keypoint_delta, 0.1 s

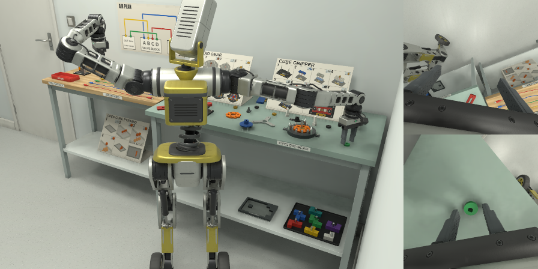R 674 753 1509, 0 100 0, -89 0 -46, 45. L -495 461 1760, 0 100 0, -43 0 90, 110. Base. Camera 778, 0 43 90, 100 0 0

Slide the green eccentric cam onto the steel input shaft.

R500511500491499495510499505
